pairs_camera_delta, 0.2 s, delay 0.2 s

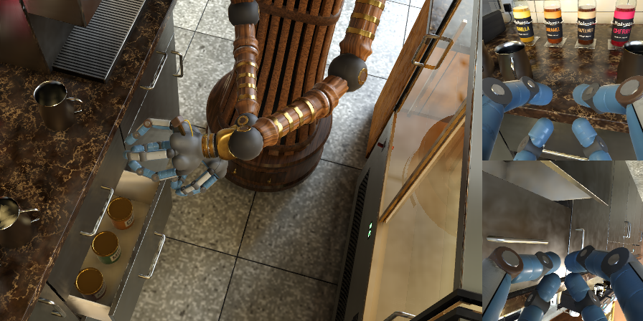R -190 84 1643, -74 67 2, 33 38 -87, 14, tips 0 -17 179, 17 0 178, 0 17 179, -17 0 178. L -265 -21 1320, -98 7 17, -11 -97 -20, 38, tips 0 29 179, 29 0 178, 0 -29 178, -29 0 179. Camera 2325, 6 -49 -87

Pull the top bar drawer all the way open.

R: position x=-2 y=+17 z=+33 grip=+1 thumb thumb_x=+0 thumb_y=+0 thumb_z=+0 index index_x=+0 index_y=+0 index_z=+0 middle middle_x=+0 middle_y=+0 middle_z=+0 ring ring_x=+0 ring_y=+0 ring_z=+0 | L: position x=-2 y=+18 z=+32 rotation rx=+0.0 ry=+0.0 rz=+0.0 grip=+1 thumb thumb_x=+0 thumb_y=+0 thumb_z=+0 index index_x=+0 index_y=+0 index_z=+0 middle middle_x=+0 middle_y=+0 middle_z=+0 ring ring_x=+0 ring_y=+0 ring_z=+0
